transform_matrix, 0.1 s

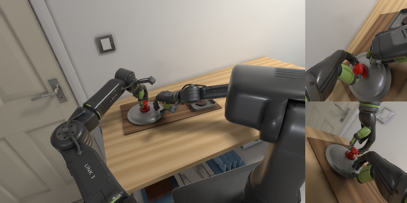R 584 46 38, 36 24 -90, 73 53 43, 11, tips 14 34 124, 24 60 125, 6 60 125, -10 41 66, -22 39 59. L 621 116 76, 0 -1 -100, -91 42 0, 33, tips 15 -22 124, 24 -71 125, 6 -70 125, -9 -40 58, -22 -40 53. Base. Camera -75 172 531, 83 -12 -55, -23 -96 -14
right matrix: -0.584 0.728 0.358 0.584 0.811 0.534 0.238 0.046 -0.018 0.429 -0.903 0.038; gripper: 0.011; thumb: 0.014 0.034 0.124; index: 0.024 0.060 0.125; middle: 0.006 0.060 0.125; ring: -0.010 0.041 0.066; little: -0.022 0.039 0.059
left matrix: -0.417 -0.909 0.002 0.621 -0.909 0.417 -0.006 0.116 0.005 -0.005 -1.000 0.076; gripper: 0.033; thumb: 0.015 -0.022 0.124; index: 0.024 -0.071 0.125; middle: 0.006 -0.070 0.125; ring: -0.009 -0.040 0.058; little: -0.022 -0.040 0.053
base: 0.000 0.000 0.000

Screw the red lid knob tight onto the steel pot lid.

right matrix: -0.583 0.733 0.350 0.584 0.812 0.535 0.232 0.045 -0.018 0.419 -0.908 0.027; gripper: 0.027; thumb: 0.016 0.018 0.126; middle: 0.006 0.061 0.125
left matrix: -0.244 -0.970 -0.006 0.622 -0.970 0.244 -0.004 0.116 0.005 0.005 -1.000 0.074; gripper: 0.039; thumb: 0.015 -0.018 0.124; index: 0.024 -0.075 0.125; middle: 0.006 -0.074 0.125; ring: -0.010 -0.040 0.059; little: -0.021 -0.040 0.054
